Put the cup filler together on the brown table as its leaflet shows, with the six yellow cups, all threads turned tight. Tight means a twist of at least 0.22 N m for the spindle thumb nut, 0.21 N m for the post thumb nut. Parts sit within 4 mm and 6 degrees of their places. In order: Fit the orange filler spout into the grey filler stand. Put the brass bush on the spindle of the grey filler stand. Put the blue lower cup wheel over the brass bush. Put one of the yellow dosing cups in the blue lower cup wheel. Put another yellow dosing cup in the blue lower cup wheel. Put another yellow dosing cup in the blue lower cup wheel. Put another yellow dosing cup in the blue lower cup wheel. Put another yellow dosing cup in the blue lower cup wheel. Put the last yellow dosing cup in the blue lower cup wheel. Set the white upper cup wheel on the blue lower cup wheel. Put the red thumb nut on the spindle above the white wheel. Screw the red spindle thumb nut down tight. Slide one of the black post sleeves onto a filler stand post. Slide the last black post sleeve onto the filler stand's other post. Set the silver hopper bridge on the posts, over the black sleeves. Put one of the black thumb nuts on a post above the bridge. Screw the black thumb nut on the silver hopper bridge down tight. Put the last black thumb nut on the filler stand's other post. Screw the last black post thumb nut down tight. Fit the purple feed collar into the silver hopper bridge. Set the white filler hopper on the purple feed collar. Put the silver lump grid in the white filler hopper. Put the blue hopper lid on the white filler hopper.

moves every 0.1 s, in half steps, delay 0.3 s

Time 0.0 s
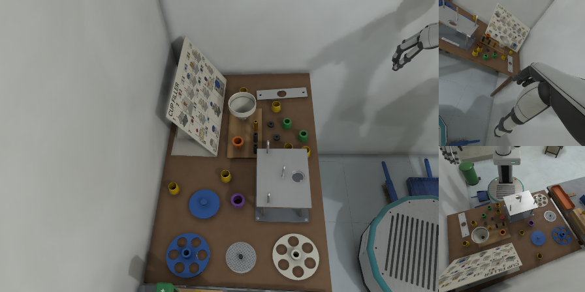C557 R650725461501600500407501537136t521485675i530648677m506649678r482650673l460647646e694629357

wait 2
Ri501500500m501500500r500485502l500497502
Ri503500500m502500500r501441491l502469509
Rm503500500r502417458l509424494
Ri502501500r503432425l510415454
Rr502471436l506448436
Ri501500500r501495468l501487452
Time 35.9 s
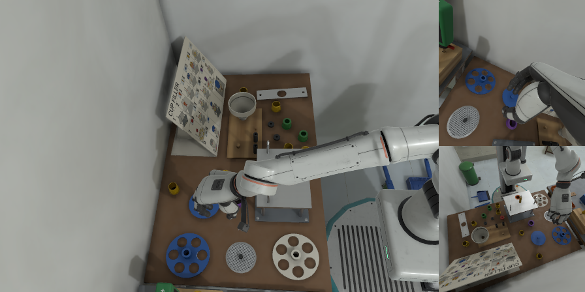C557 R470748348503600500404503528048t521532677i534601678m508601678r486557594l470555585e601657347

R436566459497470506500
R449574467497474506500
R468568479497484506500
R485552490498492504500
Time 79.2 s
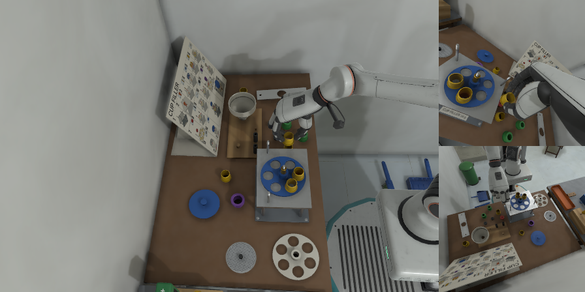C557 R534742411500600502401499516025t521543676i533590678m509589678r486560580l469559572e641649347

R501528472
R499520490
hold
hold
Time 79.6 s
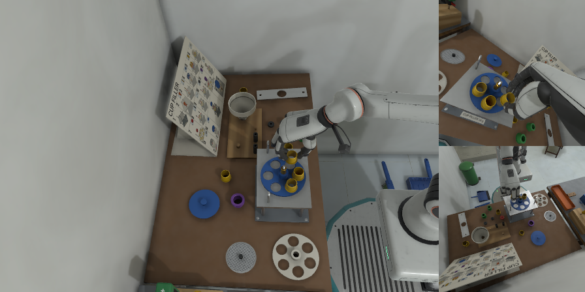C557 R534745395500600502401499516025t521543677i533590678m509589678r486560580l469559572e651650342

hold
hold
R502500500
R502500502
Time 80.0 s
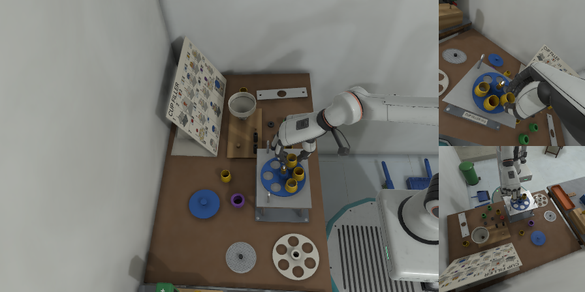C557 R534747394500600501401500516025t521543677i533590678m509589678r486560580l469559572e650650342

hold
hold
R500500500
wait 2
R500504500498500498500
R500508500
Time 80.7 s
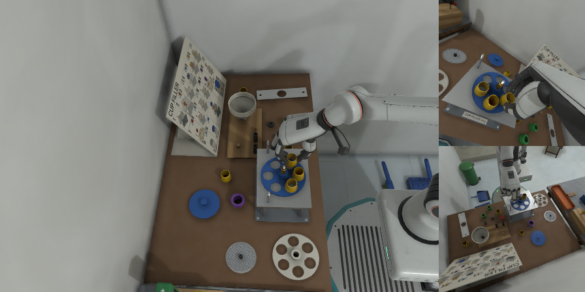C557 R534747395500600501401500516025t521543676i533590678m509589678r486560580l469559572e650650342

R500510502496500500500
R500510502
R498510502
R498508502
R500506502
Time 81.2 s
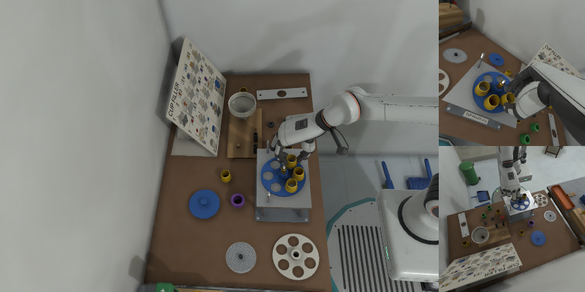C557 R534748395501600499401501516025t521543676i533590678m509589678r486560580l469559572e649650343

R500506502
R500506500
R502504500
R502502500
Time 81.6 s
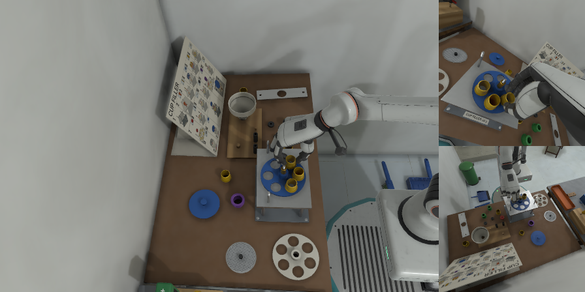C557 R533750395501600498401501516025t521543677i533590678m509589678r486560580l469559572e647650344

hold
hold
Rt501508498i500496499m500496499r500501500
Rt500502500i500499500m500499500
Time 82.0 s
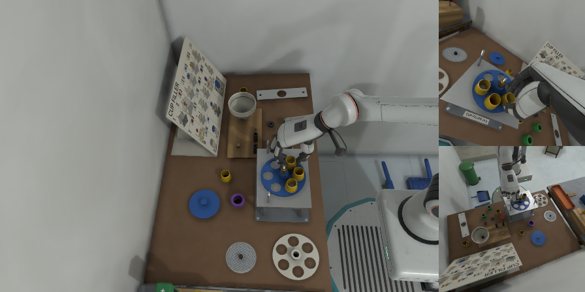C557 R533751395500600498401501516025t521543677i533590678m509589678r486560580l469559572e647649344

Rt500499500i500501500m500501500r500499500
Rt500499500i500502500m500501500r500499500
Rt500499500i500502500m500502500
Rt500498500i500503500m500503500
Rt500497500m500503500
R500500500r500499502l500499502
Rm500502500r500499505l500499504
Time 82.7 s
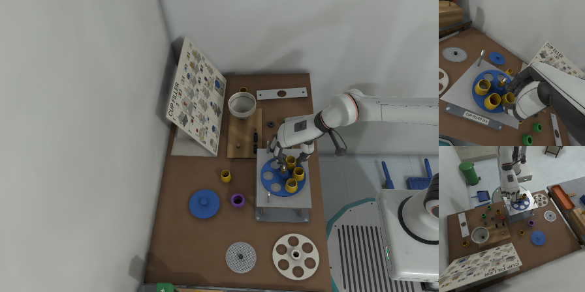C557 R533751395501600498401501516029t521541677i534592678m509591678r486559580l469559572e647649344

Rm500501500r500499505l501496506
R500494500t500498500i500502500m500503500r500499509l501498507
R496476500t500493500i500507500m500507500
R484458502i500507500r500499506l501500505
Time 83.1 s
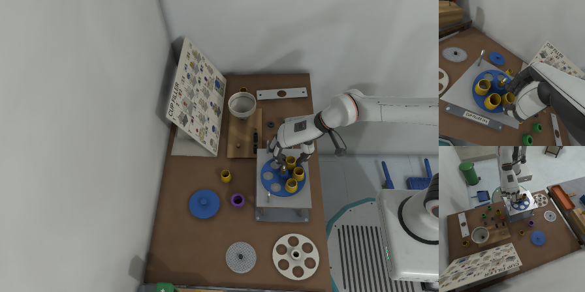C557 R533752395501600498401501516035t521538677i534595678m509594678r486558582l469558574e647649344

R451460507
R419476510r499500502l500500503
R402492514
R398502514r500500501l500500501
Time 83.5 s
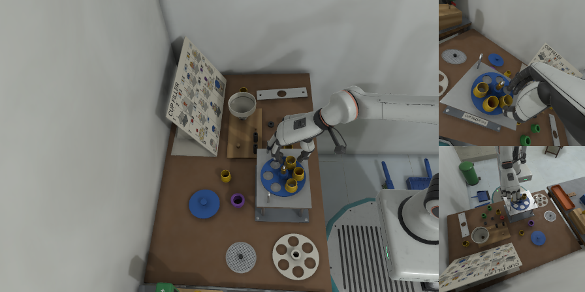C557 R532747395500600499401501516047t521533677i534601678m509601678r486557591l470556582e647650344

R396510516502500502500
R400518514
R402528512502502504500
R408540513
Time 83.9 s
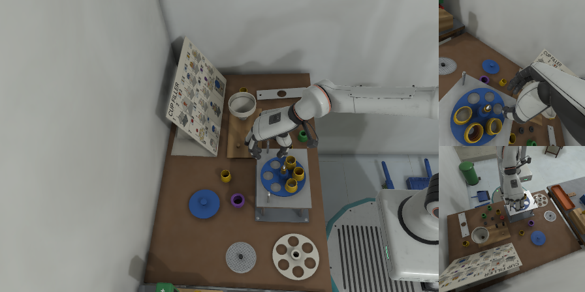C557 R512744398502600498401502516049t521531677i534602678m509602678r486557593l469555585e631649353

R418558512
R435574510502500504500
R457586506
R476584504
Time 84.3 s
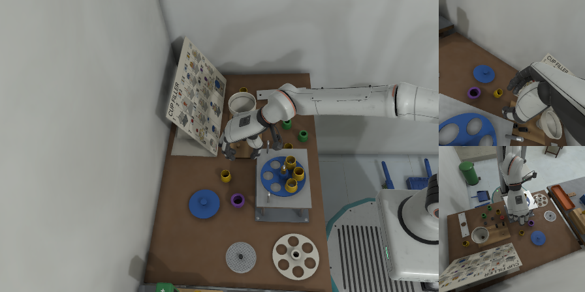C557 R491750402502600499401503517049t521531677i534602678m509602678r486557594l470555585e612654361

R492570501
R500550500
R502524500
R502506500502502502500
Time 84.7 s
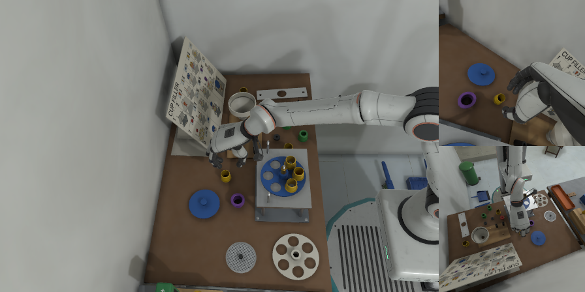C557 R480765403502600499401503516049t521531677i534602678m509602678r486557594l470555585e598661366

hold
hold
R492506497
R482514494502498502500
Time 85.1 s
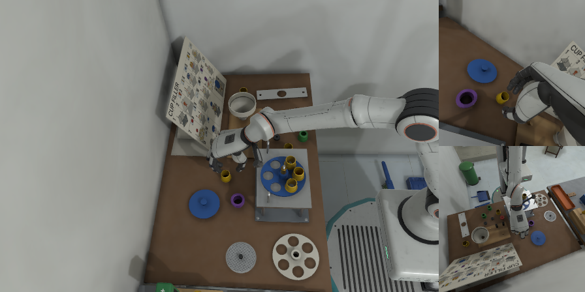C557 R479774404501600500401501517049t521531677i534602678m509602678r486557594l470555585e596662367

R484528496
R492536497t500504500i500497500m500497500
R498532500t501503500i500499500m500499500
R502522500t501507499i500497500m500497499r500500498l501500498
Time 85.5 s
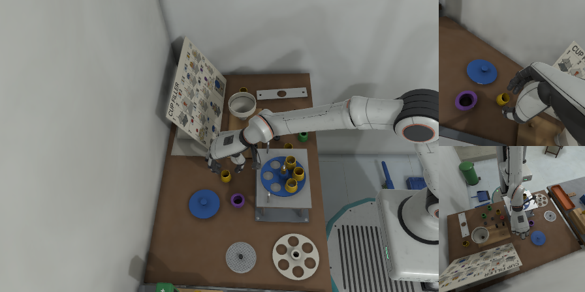C557 R477776403500600500401500517049t521531677i534602678m509602678r486557594l470555585e594663367

R502510500t500502500i500497500m500497500r499500500l501500500
Rt500503500i500498500m500498500r500500499l500500499
Rt500499500i500498500r500500501l500500501
Rt500502500i500498500m500499500
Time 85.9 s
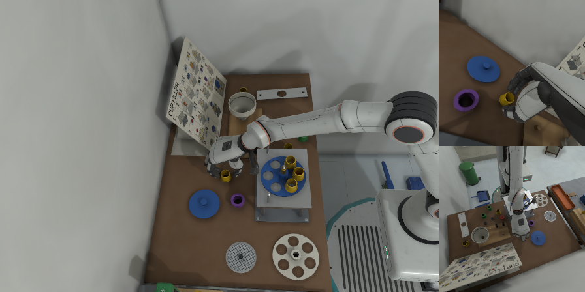C557 R476783403500600501401500516043t522535677i534600678m509600678r486557593l470555584e591666368

Rt500506499i499496499m500497499r500501497l501501498
Rt500504500i500496500m500495500r500501500l501500500
Rt500503500i500496500r500500501l500500501
Rt500502501m500496501
Rt500503500i500496500m500495500
